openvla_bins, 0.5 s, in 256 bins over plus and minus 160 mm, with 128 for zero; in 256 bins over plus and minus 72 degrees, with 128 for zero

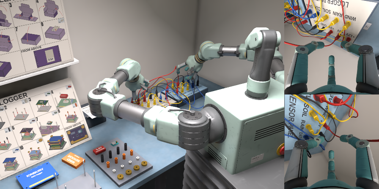R 235 -121 1789, -40 42 81, -46 -86 21, 49, tips 0 -30 147, 30 16 147, -28 16 147. L -21 -21 1610, 14 39 91, -16 92 -36, 49, tips 0 37 146, 26 -16 146, -26 -15 146. Base. Camera 910, 0 -87 -49

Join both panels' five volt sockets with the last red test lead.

207 104 92 128 128 128 107 128 128 128 124 127 128 128 128 128 131 136 38 128 128 128 106 128 127 128 128 128 128 128 128 128 128 128 128
